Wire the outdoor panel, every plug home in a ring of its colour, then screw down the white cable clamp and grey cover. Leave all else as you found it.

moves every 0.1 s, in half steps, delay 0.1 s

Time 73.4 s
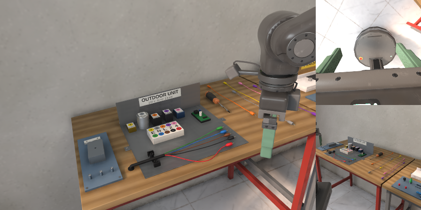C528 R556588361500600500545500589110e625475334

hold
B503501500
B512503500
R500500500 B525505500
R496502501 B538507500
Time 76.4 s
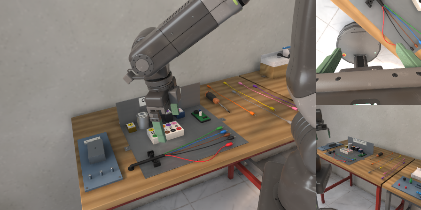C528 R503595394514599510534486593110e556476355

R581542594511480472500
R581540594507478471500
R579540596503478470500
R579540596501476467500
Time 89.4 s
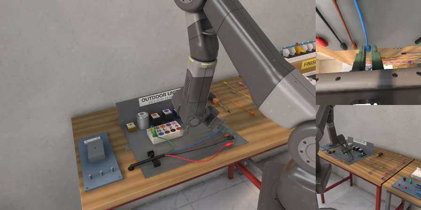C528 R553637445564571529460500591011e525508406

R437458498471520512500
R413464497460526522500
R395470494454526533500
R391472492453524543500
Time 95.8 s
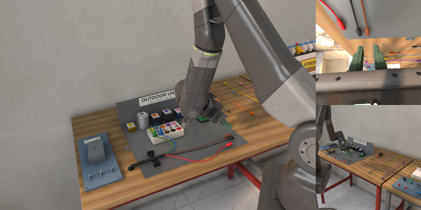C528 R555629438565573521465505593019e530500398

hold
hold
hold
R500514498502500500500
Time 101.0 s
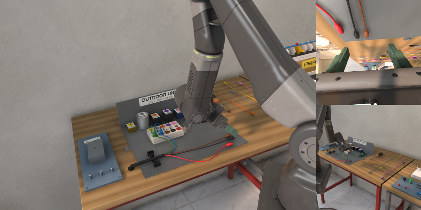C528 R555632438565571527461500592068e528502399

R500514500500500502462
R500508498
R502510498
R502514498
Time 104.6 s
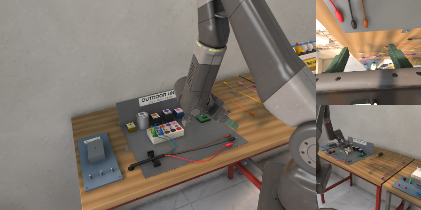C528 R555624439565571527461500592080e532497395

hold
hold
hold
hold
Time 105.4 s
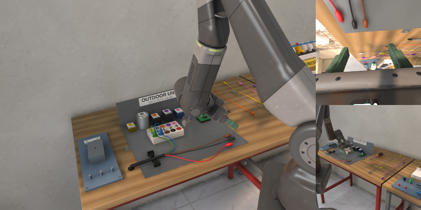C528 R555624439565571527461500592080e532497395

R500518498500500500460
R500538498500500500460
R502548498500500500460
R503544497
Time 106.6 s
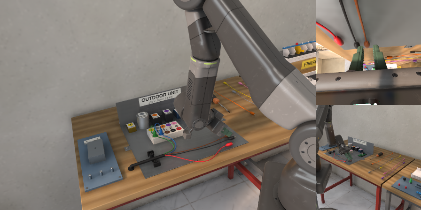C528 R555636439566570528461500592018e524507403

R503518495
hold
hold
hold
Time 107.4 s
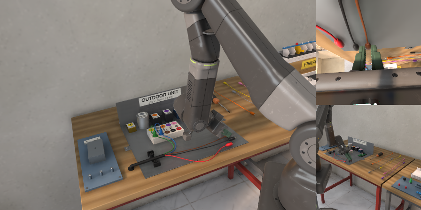C528 R555637438566570529461499592011e523508404

R502502500
R498490500495502503500
R485472503491506504500
R466456505485514505500
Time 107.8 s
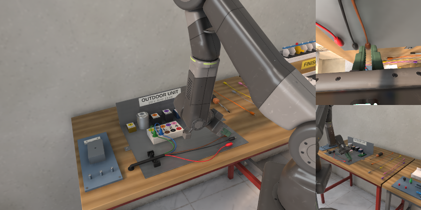C528 R555636439565571526462501592011e524507403

R439456509471522512500
R416464510459528519500
R403470511452528530500
R399470512453526543500
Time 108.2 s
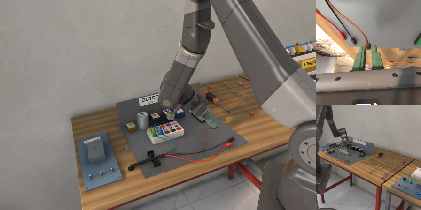C528 R540627441559581498477520595011e528502399

R401470512457522554500
R403468511463520561500
R406470509471516571500
R408472508480514578500
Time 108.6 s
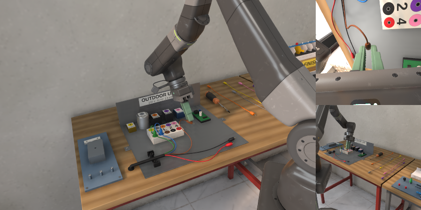C528 R519621444520592465478539590011e533501404

R417478506494512583500
R428488502503510585500
R453508500512510583500
R476528497518510576500
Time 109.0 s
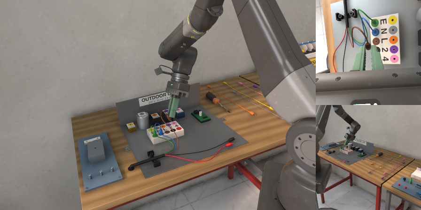C528 R503617445469587461465528590011e543498407

R497540495518510555500
R505540495515508534500
R507532495
R503520495501500504500
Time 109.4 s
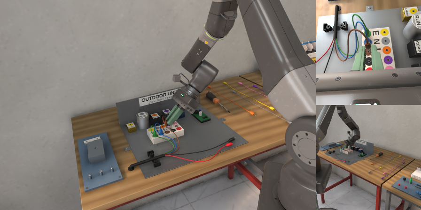C528 R500625445432569474465500594011e550501414

hold
R503504497
R503500497
hold
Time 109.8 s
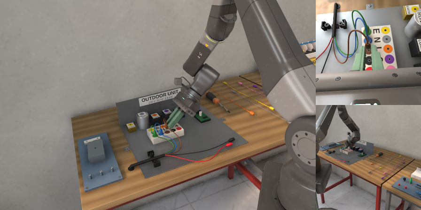C528 R500627445432569474465500594011e550503417

hold
hold
R500502498
R500506498
R500508498
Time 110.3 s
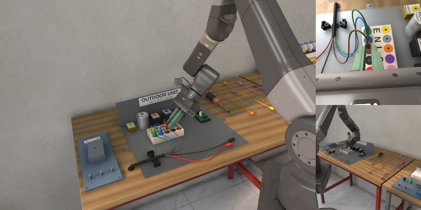C528 R500627445432569474465500593011e550503417

R500510498
R500510498
R500510498
R501512496
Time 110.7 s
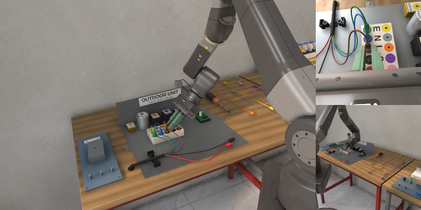C528 R500629445432568474464500593011e549505418

R501516496
R501518496
R499520496
R499522496
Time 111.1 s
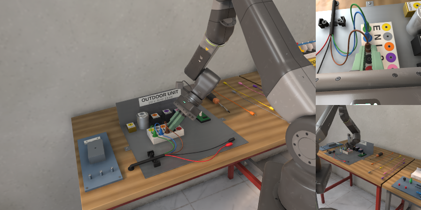C528 R500630445431567474465500594011e549506420

hold
hold
R500508498
R502500498501500494510
R502500498501500494508
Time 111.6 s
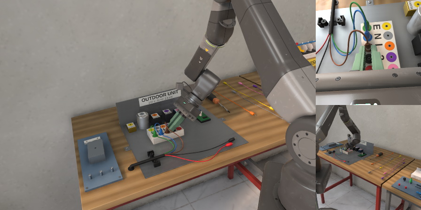C528 R500631445431567474465500594011e549507420

hold
hold
hold
hold
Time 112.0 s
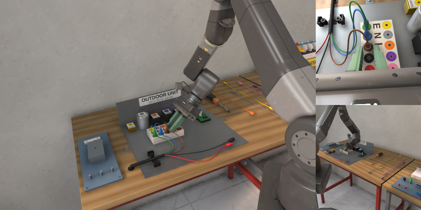C528 R500631445432569474465500594021e549506420

R500496498
R506492499
R512486503
R521472505497498493500
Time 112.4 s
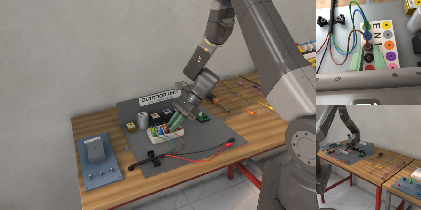C528 R501631445432569474465500594019e549506419

R527460506493496484500
R534450504485494466500
R541448499479492446500
R555458492481490428500
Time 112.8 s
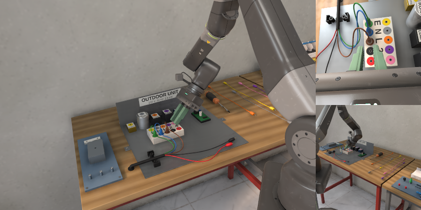C528 R505625447439573470463507593019e551500414

R572474481486490419500
R586492472494488419500
R598504467504486421500
R603508462515486425500
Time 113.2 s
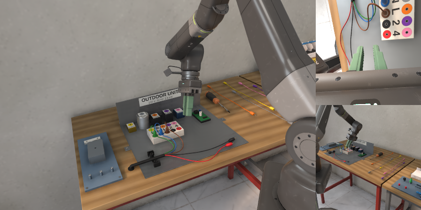C528 R521617444492590457471539587019e545497407

R603508462524482430500
R603508464533478438500
R598512465539476447500
R587518469542472458500
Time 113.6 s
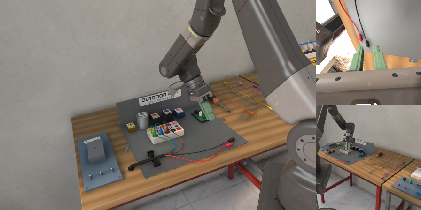C528 R542619437542587474480537591019e539495399

R567526476544470467500
R542536485544468477500
R521542490540468487500
R506536493530476495500
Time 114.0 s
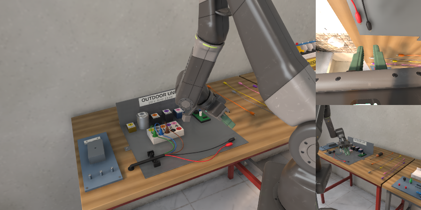C528 R557625432564576512467513593019e533496394

R501524496518484500500
R500512500508492500500
R502504500502496500500
hold
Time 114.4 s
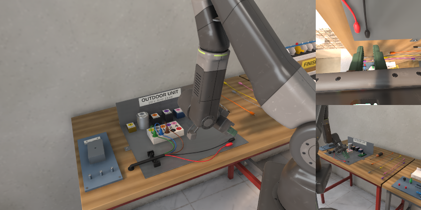C528 R557630431564570532455500589019e527500396

hold
R500514500502502500500
R500530500502504500500
R500534500
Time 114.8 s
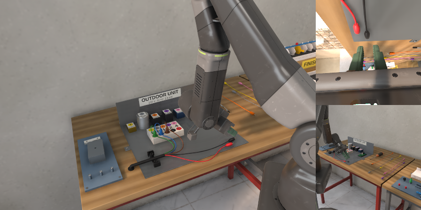C528 R557632431563571532455500589019e526501397

R502528500
R502520498
R500512498
hold
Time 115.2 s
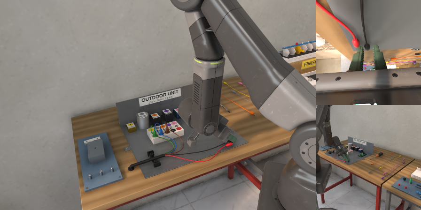C528 R557638432564570531456500590019e522507401

hold
R500500498500500502481
hold
R500500498500500500500
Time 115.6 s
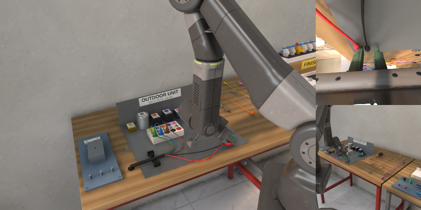C528 R557638432564570531456500590019e522507402

hold
hold
hold
hold
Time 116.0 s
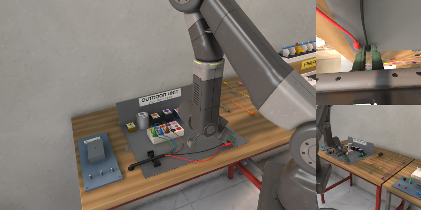C528 R557639432564571531456500590011e522507402

hold
hold
hold
hold
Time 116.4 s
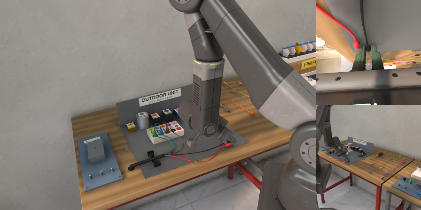C528 R557639432564571531456500590011e522507402

R500490500
R498476500
R485462505494508501500
R467456511485516503500
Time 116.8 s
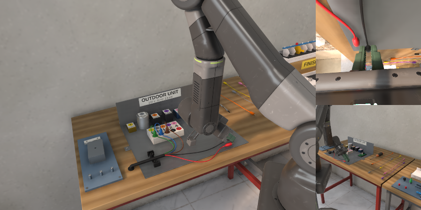C528 R557636432563571531456500590011e523505400

R441460517472524506500
R419466521460530513500
R406472524453534524500
R404472525453532536500
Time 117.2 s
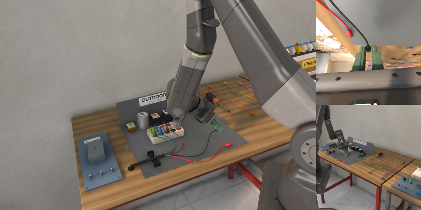C528 R545628435563578507471516594011e527500396

R404472525456528548500
R406470524462524559500
R408470524470518569500
R413470523480516578500
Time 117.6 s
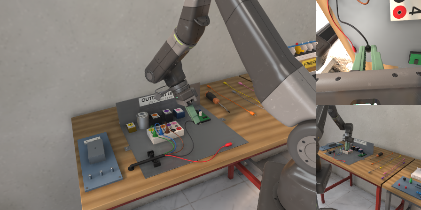C528 R527623441538589472481536591011e533501403

R420476519491514584500
R433486516502512589500
R457506511513510587500
R481526504519510578500
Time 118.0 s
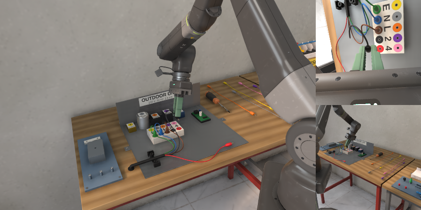C528 R507617446473588461467530590011e544498407

R498538498520508558500
R505540495514506536500
R506532493509504516500
R503520495
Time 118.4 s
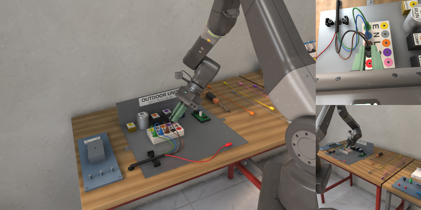C528 R504624447435571473464502593011e552501415

R503508497
hold
hold
hold
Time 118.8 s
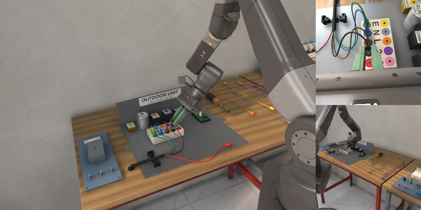C528 R504627447434570475465500594011e552502417

hold
R501504496
R501508496
R500510498
R500510498
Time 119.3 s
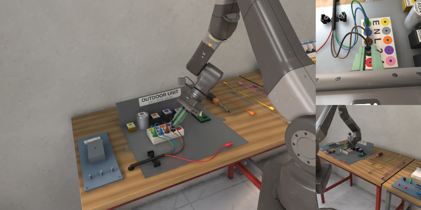C528 R505628446434571475465501594011e552503417

R500510498
R502510498
R500512498
R501514496
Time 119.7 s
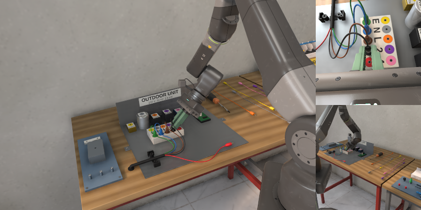C528 R504630446433570475465500594011e551504419

R501516496
R501520496
R499518496
hold
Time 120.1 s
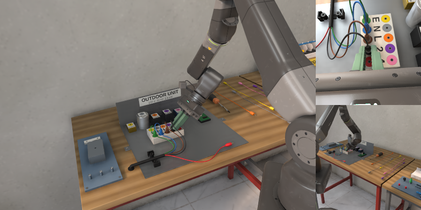C528 R504631446433569475465500594011e551506420

R501516496
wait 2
R500508498
R502502498501498494510
R503500497501498496508
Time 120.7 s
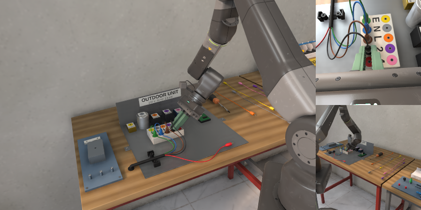C528 R504631446432569475465500594011e551506420

hold
hold
R500496498
R506492501
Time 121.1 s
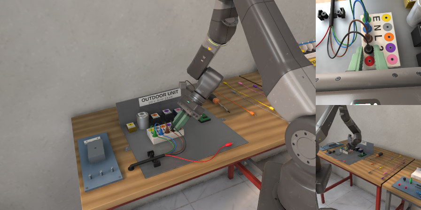C528 R505632446433570474464501593021e551506420

R514484503498500498500
R523466507494500488500
R529452507489496477500
R537444500481492457500
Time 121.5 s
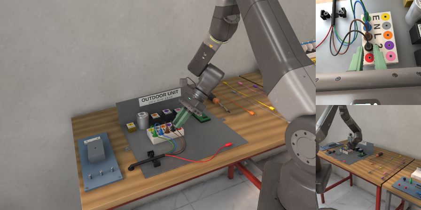C528 R507628448436572473465504593019e553503418

R546448488475490437500
R562464473479490421500
R577484458487490415500
R590500447499490416500
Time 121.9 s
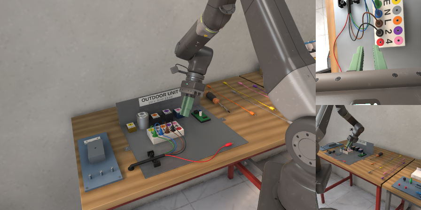C528 R517618446472586458466532588019e549498409

R596508440510486418500
R599510436523484425500
R596512438534480432500
R589518444542476442500
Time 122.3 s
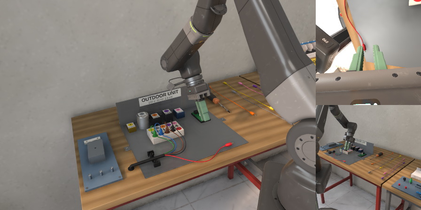C528 R537619434528589464482542589019e541495400

R572526455548474451500
R546536469549472464500
R524544483548470476500
R510538492538476486500
